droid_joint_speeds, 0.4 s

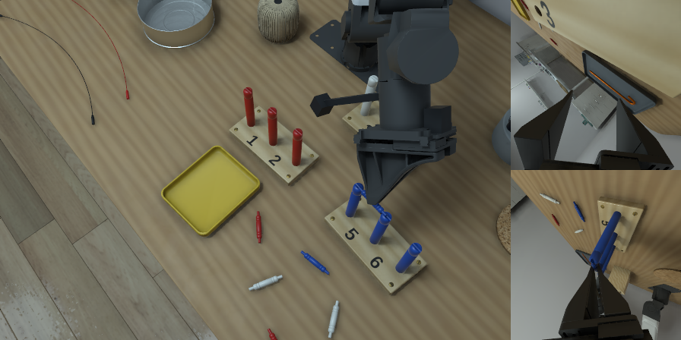R joints 48 -25 141 14 86 -50, 293 -74 908, 45 61 -65, -83 3 -55, 7. L joints -26 -4 124 34 43 -8, 372 315 903, 58 -54 -61, 11 80 -59, 75. Camera 550 40 1457, -27 -39 -88, -76 64 -5

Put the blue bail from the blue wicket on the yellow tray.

[-0.09, -0.02, -0.12, 0.16, -0.06, -0.02, 1.00, 0.00, 0.00, 0.00, 0.00, 0.00, 0.00, 0.00]
